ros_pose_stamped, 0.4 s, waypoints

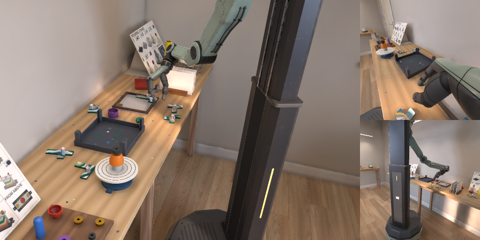R 294 -375 919, -12 56 -82, 98 20 -1, 11, tips 19 35 149, 21 78 150, 8 53 90, -13 48 79. Base. Camera 516 1171 1678, -19 -85 -49, -98 17 8
pose: {position: {x: 0.2940, y: -0.3753, z: 0.9186}, orientation: {x: -0.605, y: -0.738, z: -0.188, w: 0.234}}
gripper: {position: 0.0114}
thumb: {thumb_x: 0.0192, thumb_y: 0.0345, thumb_z: 0.1487}
index: {index_x: 0.0208, index_y: 0.0776, index_z: 0.1503}
middle: {middle_x: 0.0083, middle_y: 0.0526, middle_z: 0.0897}
ring: {ring_x: -0.0134, ring_y: 0.0485, ring_z: 0.0794}
base: {forward: 0.0000, left: 0.0000, turn_left: 0.000}

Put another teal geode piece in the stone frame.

pose: {position: {x: 0.2373, y: -0.4020, z: 0.8856}, orientation: {x: -0.588, y: -0.775, z: -0.142, w: 0.184}}
thumb: {thumb_x: 0.0192, thumb_y: 0.0346, thumb_z: 0.1487}
index: {index_x: 0.0206, index_y: 0.0783, index_z: 0.1502}
middle: {middle_x: 0.0083, middle_y: 0.0526, middle_z: 0.0899}
ring: {ring_x: -0.0134, ring_y: 0.0484, ring_z: 0.0794}
